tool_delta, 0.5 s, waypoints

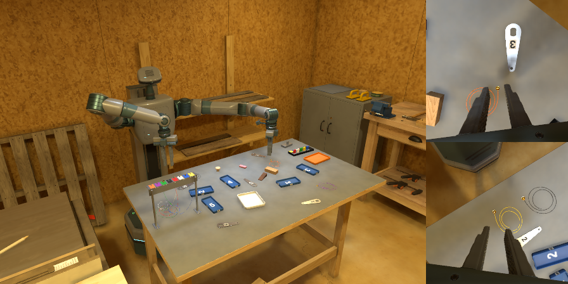R -279 795 1555, 5 100 -8, 99 -6 -15, 30. L 343 853 1790, 0 100 0, 29 0 96, 30. Base. Camera 909, -1 39 92, 100 3 0

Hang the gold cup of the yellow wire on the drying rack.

R528493555506510475500 L500500500 B500500500
